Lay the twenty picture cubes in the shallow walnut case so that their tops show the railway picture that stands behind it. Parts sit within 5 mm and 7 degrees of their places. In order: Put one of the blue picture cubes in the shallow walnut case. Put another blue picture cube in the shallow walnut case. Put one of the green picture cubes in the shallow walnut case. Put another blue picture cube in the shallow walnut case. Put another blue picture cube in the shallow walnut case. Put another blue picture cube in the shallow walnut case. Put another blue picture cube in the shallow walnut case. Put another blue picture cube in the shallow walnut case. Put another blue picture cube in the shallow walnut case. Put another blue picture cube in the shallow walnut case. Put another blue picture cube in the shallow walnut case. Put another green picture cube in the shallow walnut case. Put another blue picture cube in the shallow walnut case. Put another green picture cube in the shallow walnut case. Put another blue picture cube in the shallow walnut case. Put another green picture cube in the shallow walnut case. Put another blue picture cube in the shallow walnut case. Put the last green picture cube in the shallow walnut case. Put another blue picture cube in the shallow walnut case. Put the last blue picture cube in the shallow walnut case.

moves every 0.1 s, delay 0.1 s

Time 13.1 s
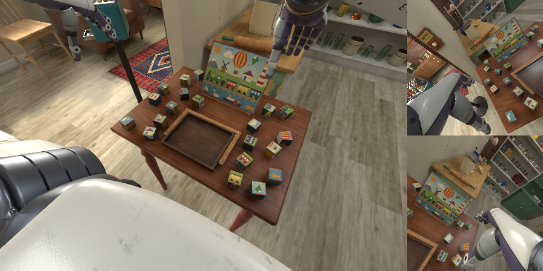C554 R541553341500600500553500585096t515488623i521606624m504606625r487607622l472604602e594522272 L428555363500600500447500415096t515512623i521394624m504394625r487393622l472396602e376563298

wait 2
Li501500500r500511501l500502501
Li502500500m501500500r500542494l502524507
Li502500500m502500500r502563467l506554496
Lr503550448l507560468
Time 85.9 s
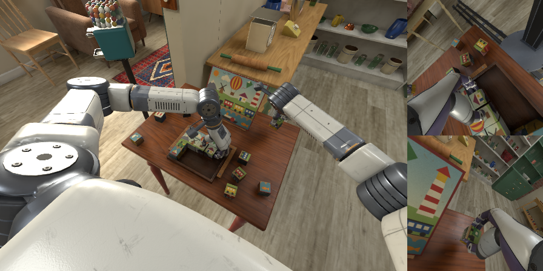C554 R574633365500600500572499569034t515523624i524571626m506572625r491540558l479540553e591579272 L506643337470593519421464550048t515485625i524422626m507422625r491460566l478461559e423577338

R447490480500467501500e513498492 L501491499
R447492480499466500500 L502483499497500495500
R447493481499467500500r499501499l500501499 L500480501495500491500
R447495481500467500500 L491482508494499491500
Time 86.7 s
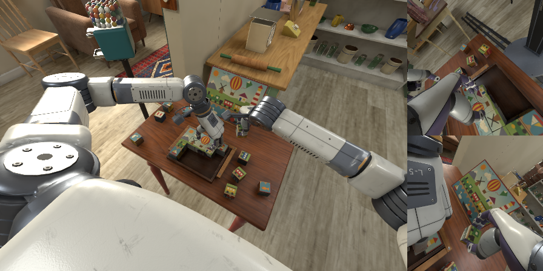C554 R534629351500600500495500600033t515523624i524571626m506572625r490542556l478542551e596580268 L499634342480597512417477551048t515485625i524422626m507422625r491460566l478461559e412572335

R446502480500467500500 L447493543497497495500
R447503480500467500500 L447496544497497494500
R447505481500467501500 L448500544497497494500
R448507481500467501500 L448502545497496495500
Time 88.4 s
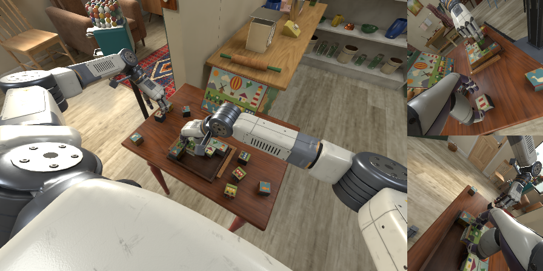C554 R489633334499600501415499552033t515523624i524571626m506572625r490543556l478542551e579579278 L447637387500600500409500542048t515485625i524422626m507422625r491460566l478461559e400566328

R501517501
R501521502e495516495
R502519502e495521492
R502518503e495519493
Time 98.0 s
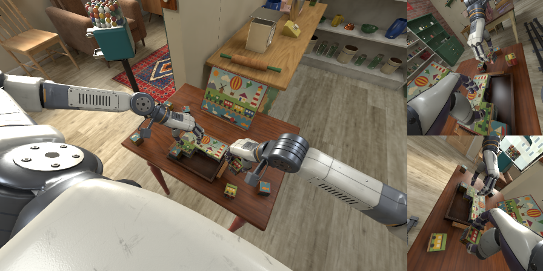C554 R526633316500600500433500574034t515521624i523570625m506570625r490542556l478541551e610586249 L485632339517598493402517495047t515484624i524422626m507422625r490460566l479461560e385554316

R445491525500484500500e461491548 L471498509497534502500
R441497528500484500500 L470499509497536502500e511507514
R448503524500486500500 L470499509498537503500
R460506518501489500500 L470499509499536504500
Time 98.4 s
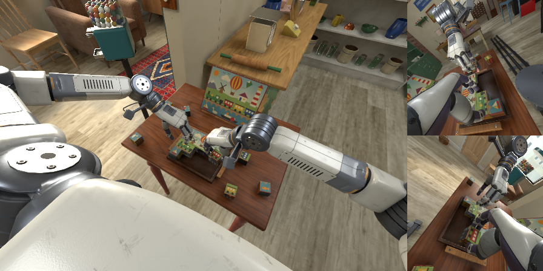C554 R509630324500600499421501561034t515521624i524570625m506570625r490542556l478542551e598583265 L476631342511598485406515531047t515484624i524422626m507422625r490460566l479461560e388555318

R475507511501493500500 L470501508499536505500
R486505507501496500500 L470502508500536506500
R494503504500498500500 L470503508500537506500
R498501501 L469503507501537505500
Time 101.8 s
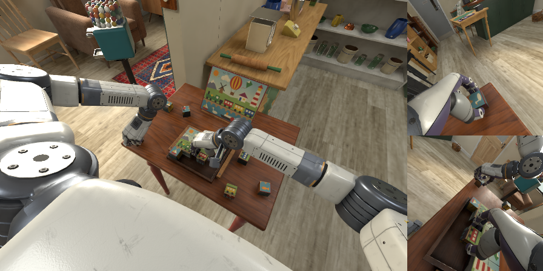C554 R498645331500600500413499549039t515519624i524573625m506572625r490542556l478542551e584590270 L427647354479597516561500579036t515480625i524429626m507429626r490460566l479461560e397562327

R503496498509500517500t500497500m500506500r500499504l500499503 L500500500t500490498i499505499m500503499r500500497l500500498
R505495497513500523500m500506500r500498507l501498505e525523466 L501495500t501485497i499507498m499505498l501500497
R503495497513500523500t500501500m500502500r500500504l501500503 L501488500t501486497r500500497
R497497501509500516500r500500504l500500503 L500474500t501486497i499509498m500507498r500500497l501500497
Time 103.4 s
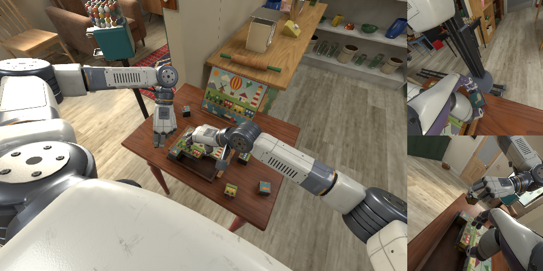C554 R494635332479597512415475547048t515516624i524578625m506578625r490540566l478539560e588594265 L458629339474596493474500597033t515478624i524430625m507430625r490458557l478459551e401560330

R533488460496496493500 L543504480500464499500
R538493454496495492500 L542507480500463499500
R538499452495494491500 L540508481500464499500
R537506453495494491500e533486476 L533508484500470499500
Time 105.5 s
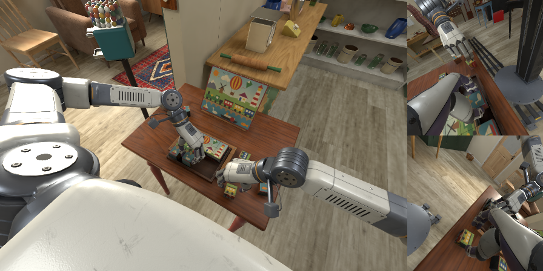C554 R522637298500600500407500536048t515516624i524578625m506578625r490540566l478539560e614584246 L485642327487597478414500552033t515478624i524430625m507430625r490458556l478458551e401566329

R500501500 L500509500t501489498i500507499m499505499r500499500
R500508500 L500505500t500496500i500502500m500502500r500499500
R501515499 Lt500501500i500499500m500499500r500501500
R501520499 Lt500503500i499497500m500497500r500501500
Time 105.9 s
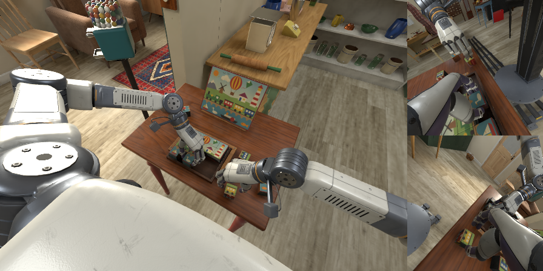C554 R522639298500600500407500536048t515516624i524578625m506578625r490540566l478539560e614585246 L485645328487597478414500552035t515479625i524430626m506429625r490457556l478458551e402567330

R501520500t500505500i500495500m500495500 L501500500501501502500t500505500i500495500m500495500
R500516500 L502498500505503509500t500506500i500493500m500494500r500501504l500501503
R499510500t500505500i500495500m500495500 L504495499509506516500t500503500i500495500
R500505500t500504500i500495500m500495500 L505494499513507521500i500498500r500501507l501502506
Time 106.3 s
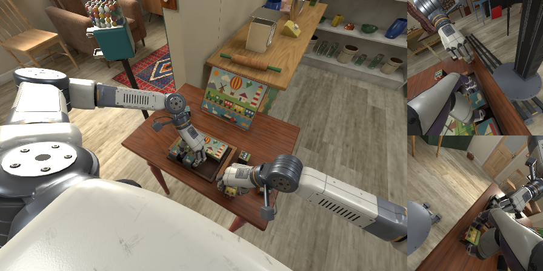C554 R522646298500600500407500536039t515520624i524573625m506574625r490540566l478539560e613588245 L485645328480596482416492553046t515484625i524423626m507423625r491459558l478459552e404567331

Rt500504500i500495500m500495500 L504495500513507522500l501501503
Rt500502500i500499500m500499500 L497496504510504515500r500500504
R500500500t501508498i499498499m500498499r500500498l501500499 L490498508l500500502
R500495500t501513497i499495499m500496498r500500497l501500497 L485499509r499500502l500501502
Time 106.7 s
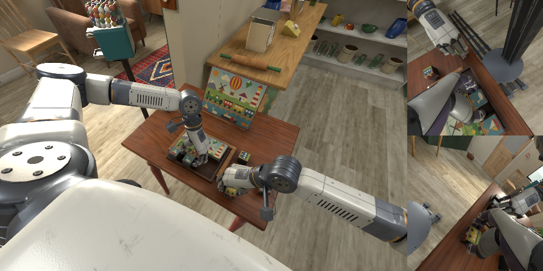C554 R522646298500600500407500536036t515521625i524571626m506571626r490540566l478539559e612589244 L484643329457590498425466556048t515485625i524422626m507422625r491459564l479461556e412567337

R499488500t501514497i499494499m500494498 L486500509l500501502
R500474500i499492499m500492498r500500497l501501497 L489500506l500500502
R500465501499500500500t501513497r500500497 L493499505
R495467509499501500500l501501498 L498496502
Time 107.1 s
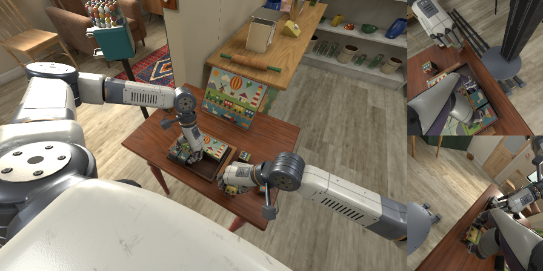C554 R522640298500600501407500536034t515522624i523571626m507571625r490540562l479539556e613587245 L480643332457590498425465556048t515485625i524422626m507422625r490460566l478461559e409566335

R489479517499503500500r500500497l500500498 L500491500499500500500
R481486530500505500500 L502484499497499495500
R475489540500507500500r500501497l500500498e475495534 L500480502495497491500
R471492546500508500500 L496482511496497491500
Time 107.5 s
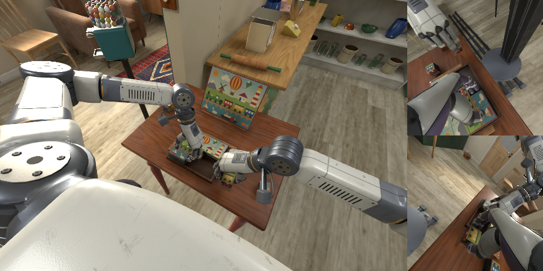C554 R517632305500600500408500540034t515522624i523570626m507570625r490540559l479540554e610583251 L480639332460592496423469556048t515485625i524422626m507422625r490460566l478461559e407564334

R470498545500508500500 L491488523499499494500
R475504538501507500500t500514497i500493498r500501498l500501499 L485490540502500496500
R482506529501506500500 L481490553504500497500
R490506517 L478490561505500496500e498492500
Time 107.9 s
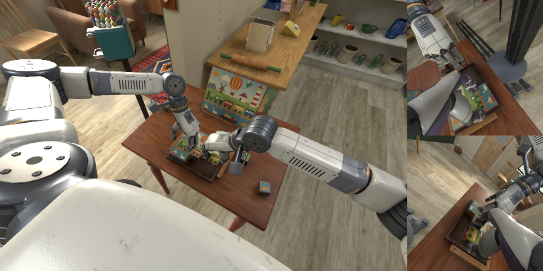C554 R507632321500600499413500549033t515522624i524570625m507571625r490541557l478541552e598583264 L476634342468595494420476555048t515485625i524422626m507422625r490460566l478461559e403562331

R495503509m499493498r500502499l500501499 L477492561505500496500
L477496561505500496500
R499500501 L478499561505500496500
L478503562506500496500
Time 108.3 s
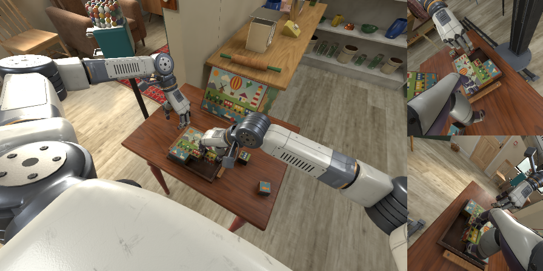C554 R505632325500600500414500551033t515522624i524570625m506571625r490543556l478542551e594584267 L468631366474596500419478554048t515485625i524422626m507422625r490460566l478461559e403559332

L477506562506500496500
R500500500500501500500 L477509561506500496500
L478511559505501496500e529508516
L482512549505501497500
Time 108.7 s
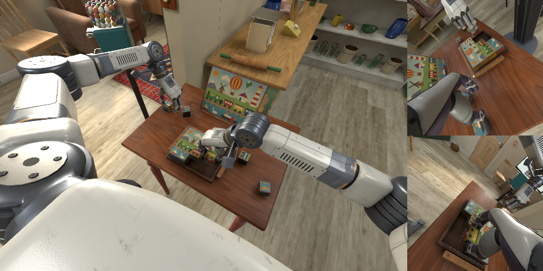C554 R505632325500600500414500551033t515522624i524570625m506571625r490543556l478542551e594584267 L460634390480598507417479552048t515485625i524422626m507422625r490460566l478461559e409562336

L487510537
L492507522503500499500
L496503512
hold
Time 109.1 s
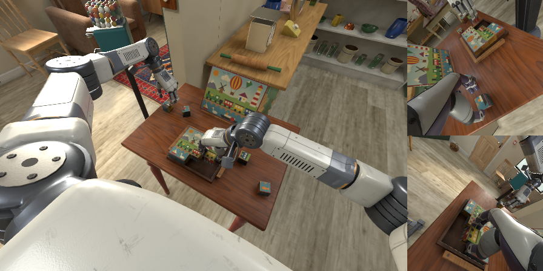C554 R505632325500600500414500552033t515522624i524570625m506571625r490543556l478542551e594584267 L455637403483598510417480552048t515485625i524422626m507422625r490460566l478461559e419565340

R500500500
hold
L500501500
Rt502514498
hold
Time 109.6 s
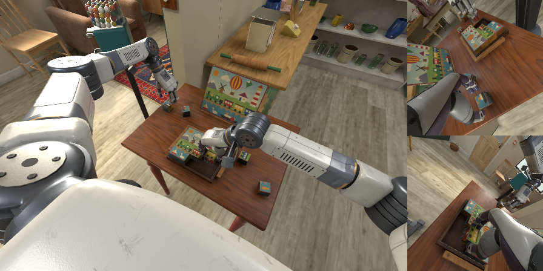C554 R505632325500600500414500552033t515522624i524570625m506571625r490543556l478542551e594584267 L455637404482598511417479552048t515485625i524422626m507422625r490460566l478461559e420565341

hold
hold
R500509500
R499517500500501500500
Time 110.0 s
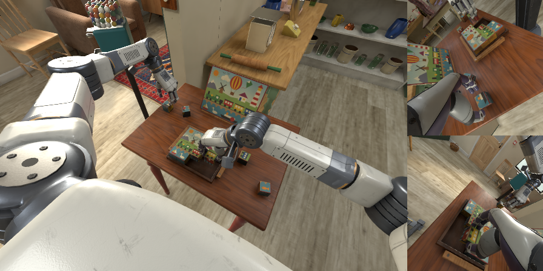C554 R505632325500600500414500552034t515522625i524570625m506570625r490543556l478542551e594584267 L455637404482598511417479552048t515485625i524422626m507422625r490460566l478461559e420565341

R500521501
R501519502 L500501500
R502518503 L500509500
R501518502 L500517500
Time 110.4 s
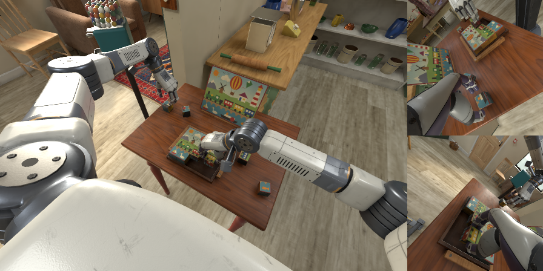C554 R505639325500600500415500552034t515522625i524570625m506570625r490543556l478542551e593587266 L455637404482598511417479552048t515485625i524422626m507422625r490460566l478461559e420565341

R501513502 L501522500
R501509502t501511498i499495499m500495498 L500521500t500495500i500506500m500505500
R500505501t500504500i500498500m500498500 L500515500
Rt500499500i500501500m500501500 L499510500t500495500i500506500m500505500
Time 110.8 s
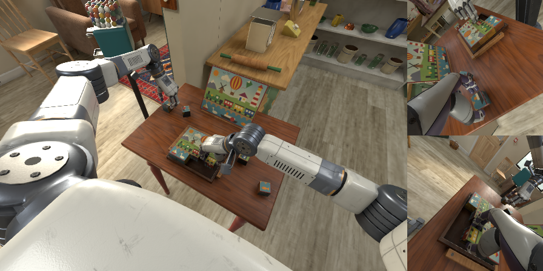C554 R506644326500600500415500552034t515522625i524570625m506570625r490543556l478542551e592590265 L455644404482598511417479552045t515484625i524424626m507423625r490460566l478461559e422569341

Rt500497500i500503500m500503500 L500505500t500495500i500505500m500505500
R501500500501500501500t500495500i500505500m500505500 Lt500500499i500502500m500502500
R502498499505500508500t500494500i500507500m500507500r500498504l500498504 Lt500495499i500503499m500502499r500500499l501500499
R503496498510500517500t500496500i500504500m500507500l500499503e520514473 L500500501t501488498i499505499m500503499r500500497l501500497
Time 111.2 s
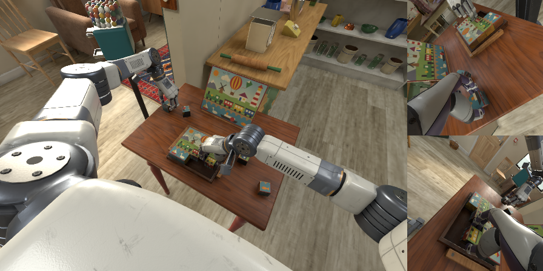C554 R506645326500600500415499552040t515519625i524574625m506573625r490543556l478542551e592590265 L455647404482598511417479552037t515481625i524429626m507429625r490460566l478461559e423570341

R504495497514500523500t500499500m500507500r500498507l501498506e523519464 L500495500t501484497i499507498m500505498
R504495498514500523500m500501500r500500504l501500503 L500488500r500500497l501500497
R498497503509500515500m500499500r500500504l500500503 L500474500i499509498m499507498r500500497l501499498
R490498507504500507500m500498500l500500502 L500465499l501499498
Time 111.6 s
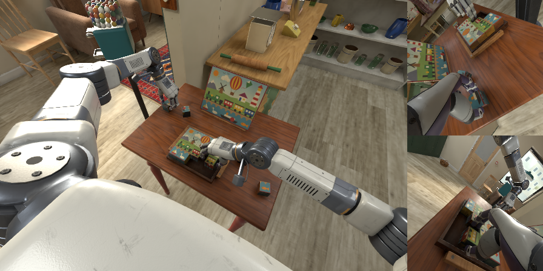C554 R506643326475596515418471550049t515515625i524578625m506580625r490541562l479540556e599596254 L455645404482598511417479552035t515478624i524429625m507428625r490460563l479461556e422569341

R485499510r500500502 L504469490r500500497l500500498
R485500509m500499500 L510481477t501486497l500500498e474485491
R488500507r500499501l501500501 L518488460r500499497l500500498
R493499504r500499501 L525488448499500499500
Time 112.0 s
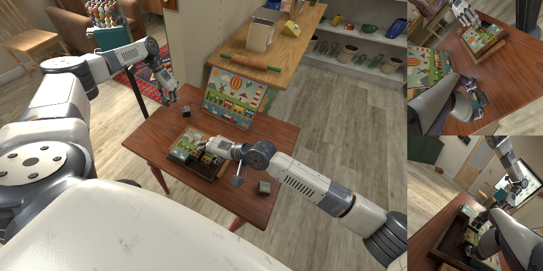C554 R502643329469593518420464549048t515515625i524578625m506578625r490541565l478540558e597598254 L457635400482598511417479552034t515478624i523429625m506429625r490460560l479460554e415564339

R498495501 L527488441r500499498l500499498
R501491499500500499500 L528490438
R502484499497500494500 L528492438499499499500
R503480500494500490500 L529495438r500499499l500499499
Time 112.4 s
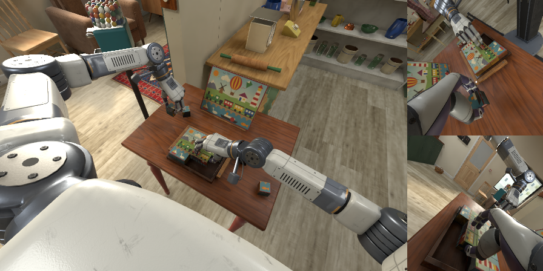C554 R500641330470593518420464549048t515515625i524578625m506578625r490540566l479540559e595598256 L466630379482598511417479552034t515478624i523429625m506429625r490459557l478459551e403560332

R511480501494500490500 L529497439499499498500
R524486501495500492500 L528499439
R543490502495499492500 L529502438e496497497
R556492503494499491500 L529504438499500499500
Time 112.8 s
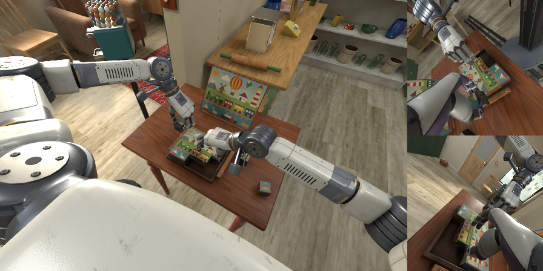C554 R505635329481597512417477551048t515515625i524578625m506578625r490540566l479540559e598591260 L477629356484598510416481551034t515478624i523429625m506429625r490458556l478458551e398558328

R564498505494498489500 L529506439
R562505504494498489500 L527508441
R551510503494498491500 L523508451499499499500
R538511502496499493500 L517507464
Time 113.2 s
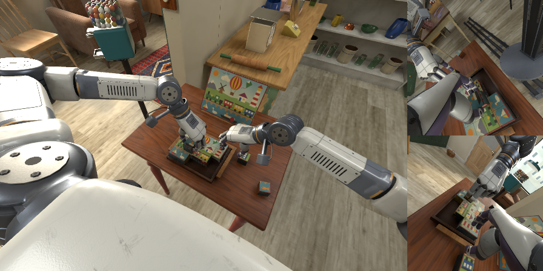C554 R527634331493600505414492550048t515515625i524578625m506578625r490540566l479540559e606583257 L487631332484598510416481551034t515478624i523429625m506429625r490458556l478458551e399559329

R523509502497500496500 L510504478499500499500
R512505501 L505503488
R504502501499500499500 L502501495
hold
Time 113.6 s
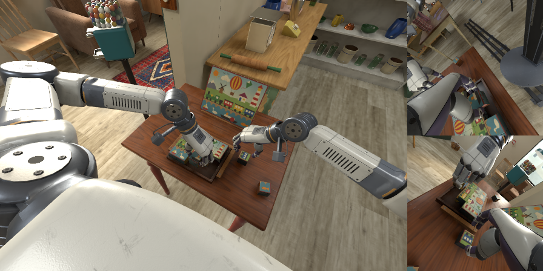C554 R538637331499600500413500550048t515515625i524578625m506578625r490540566l479540559e608582255 L492633322485598509416483551034t515478624i523429625m506429625r490458556l478458551e401562331

hold
hold
hold
R500500499 L500509500500499500500
R500500499501500500500 L500517500500498500500
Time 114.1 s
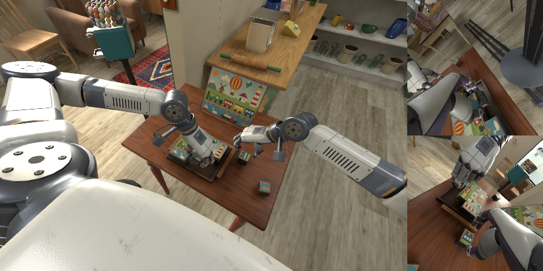C554 R539637331500600500413500550048t515515625i524578625m506578625r490540566l479540559e608581256 L493633321485599509416483551034t515478624i523429625m506429625r490458556l478458551e402562331

L501521501
L502519503
L502518503
R500501500 L501517502
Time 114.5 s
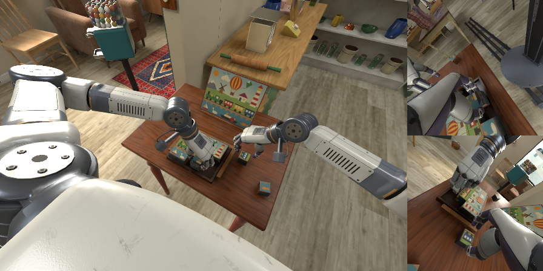C554 R539637331500600500413500550048t515515625i524578625m506578625r490540566l479540559e609582255 L493640322485599508415483549034t515478624i523429625m506429625r490458556l478458551e403565331

R500508501 L500513501
R500516501 L500509500t500489498i499507499m500505499r500499499
R500520501e496506501 L501505500t500496500i500502500m500502500r500499500
R500520500t500506499i500495500m500495500 Lt500501500i500499500m500499500r500501500
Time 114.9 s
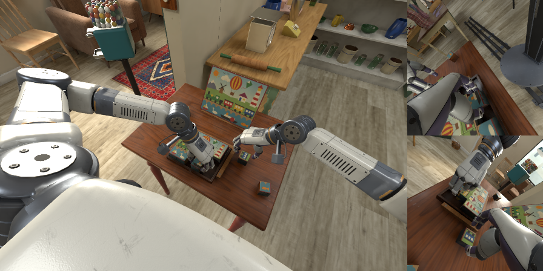C554 R539641331500600500413500550048t515515625i524578625m506578625r490540566l479540559e608583255 L493646322485599508415483549035t515478624i523429626m506429625r490457556l478458550e404567331

R500515500 Lt500503500i500497500m500497500r500501500
R500511500i500495500m500495500 Lt500504500i500495500m500495500
Rt500504500i500495500m500495500 L501498499503500505500t500505500i500494500m500495500r500501504l501502502
R500502500 L502495499505500509500t500503500l501502505
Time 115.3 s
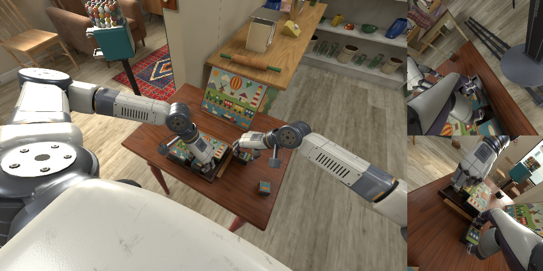C554 R539646331500600500413500550037t515521624i524572625m506573625r490540566l479540559e607585255 L493646322485598509415483549043t515482624i524425626m506425625r490458556l478458550e404567332

Rt500501500i500499500m500499500 L502493499507500512500r500501507e519499513
Rt500507499i499497499m500498499r500500499l500500499 L500493500507500512500e519499512
R501496500t501513498i499495499m500495498r500500497l500500497 L495495504505500509500r500500504l500500503
R500488500t501514497i499494499m500494498 L489498507l500500503
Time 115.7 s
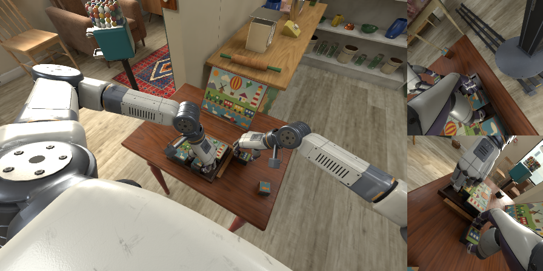C554 R539646331500600500413500550035t515522624i524571625m506571625r490540565l479540559e606585255 L493643322471594517419466547048t514485624i524422626m506422625r490460563l479460555e410567335

R500473500t501514497i499492499m500492498r500500497l501500498 L486499509r500500502
R499464499500499500500t501514497i499491498r500500497l501500498 L486500508l500500502
R496470498500494500500l500500498 L489500506
R490482496499487500500r500500497l500500498 L493500505
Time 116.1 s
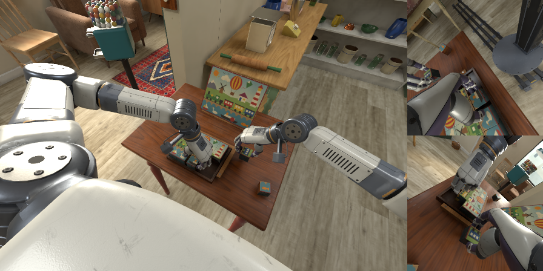C554 R539636331500600501413500549033t515522624i524570625m506571625r491540561l479540555e609582255 L488643326469593518419464547048t514485624i524422626m506422625r490460566l478461559e408566334

R483491494499478500500 L498496502
R478491492500471500500r499501497l500501498 L500491500500500499500
R476491491500468500500 L501484499497500494500
R475492490500467500500e478495523 L500480501494501490500
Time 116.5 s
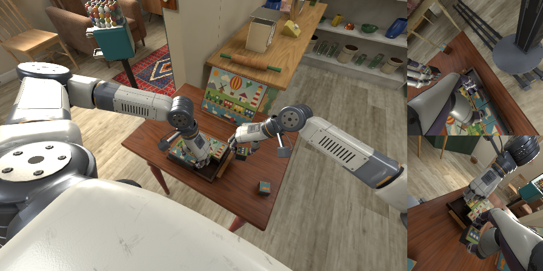C554 R532632328500600500402500521033t515522624i524570625m506570625r490540558l479540553e605580260 L487641326470594518419465547048t514485624i524422626m506422625r490460566l478461559e406565333

R475494490500467500500r500501499l500501498 L498481512495505492500
R475496490500467500500 L496486527497509496500
R476498490499467500500 L493489547499515499500
R476499491499467500500i499493499r500501499 L491489561499520499500
